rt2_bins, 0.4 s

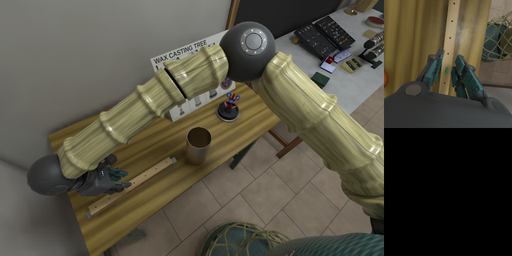R 668 189 105, -8 -34 -94, -96 29 -2, 28. Base. Camera 414 147 707, 35 -40 -85, -69 -72 6

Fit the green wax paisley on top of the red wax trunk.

0 125 135 121 129 129 130 190 128 128 128
